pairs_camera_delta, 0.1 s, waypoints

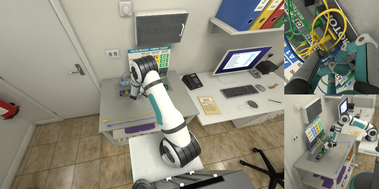R -22 -68 1068, 15 -29 94, -98 4 17, 14, tips 0 -4 144, 26 -8 108, 16 21 108, -9 12 148, 20 7 93. Base. Camera 1732, 0 -59 -81

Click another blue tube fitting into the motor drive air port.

position x=+2 y=+5 z=+7 rotation rx=-0.5 ry=-2.5 rz=-3.5 grip=-14 thumb thumb_x=+0 thumb_y=+0 thumb_z=+0 index index_x=+0 index_y=+0 index_z=+0 middle middle_x=+0 middle_y=+0 middle_z=+1 ring ring_x=+10 ring_y=-13 ring_z=-9 little little_x=-1 little_y=+0 little_z=+1 | base forward=+0 left=+0 turn_left=+0.0
